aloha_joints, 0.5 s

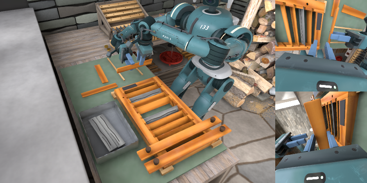R joints 66 42 -67 88 -45 53 -159, 507 -36 965, -2 95 -31, 0 -30 -95, 39. L joints 107 24 -90 85 110 -85 58, 490 31 1028, 3 -24 -97, -8 -97 24, 26. Torso joints 323. Base. Camera 883 771 1544, -34 -67 -66, -89 46 0
[1.867, 0.414, -1.573, 1.484, 1.919, -1.476, 1.009, 0.23, 1.151, 0.724, -1.171, 1.539, -0.786, 0.933, -2.770, 0.35, 0.323, 0.000, 0.000, 0.000]

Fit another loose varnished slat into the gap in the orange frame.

[1.845, 0.374, -1.556, 1.579, 1.926, -1.393, 1.235, 0.23, 1.151, 0.724, -1.171, 1.539, -0.786, 0.933, -2.769, 0.26, 0.323, 0.000, 0.000, 0.000]
